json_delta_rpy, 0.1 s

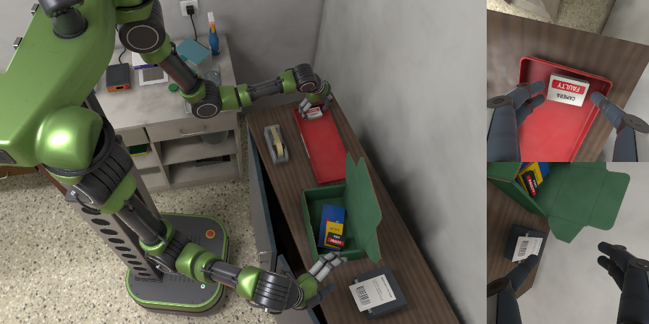R 632 -293 1207, 75 56 -35, 6 47 88, 89, tips 0 -54 146, 12 53 146, -12 53 146. L 597 394 1000, 0 0 -100, 88 48 0, 69, tips 0 44 146, 12 -43 146, -12 -42 146. Base. Camera 452 -615 2307, -7 50 -86, 100 9 -3

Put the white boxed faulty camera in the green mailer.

{"left": {"grip": 0.60}}
